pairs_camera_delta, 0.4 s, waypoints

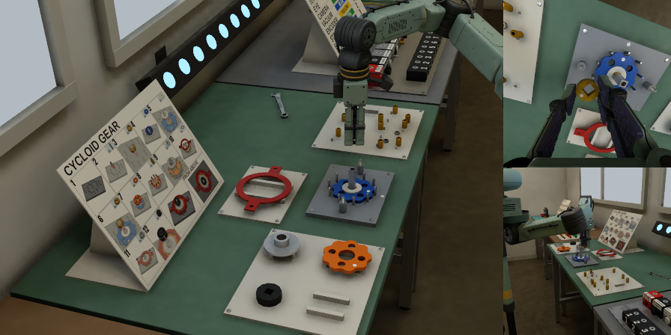R 238 -79 1631, 6 85 52, -6 53 -85, 31. Base. Camera 912, -6 -85 -52

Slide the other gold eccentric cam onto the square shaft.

position x=-12 y=+37 z=-48 rotation rx=-1.9 ry=-25.8 rz=-15.6 grip=-4 | base forward=+0 left=+0 turn_left=+0.0
